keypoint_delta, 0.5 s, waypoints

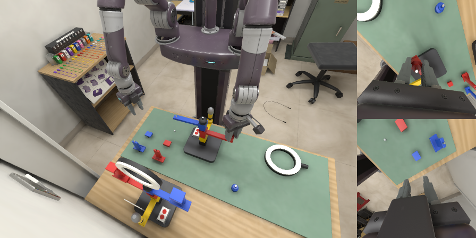R -256 568 527, 0 100 1, -73 1 -69, 33. L 156 605 375, -6 100 -6, -92 -8 -39, 26. Base. Camera 765, -8 78 62, 99 11 0

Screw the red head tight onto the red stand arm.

R500500500 L499502501523502518478498484 B500500500
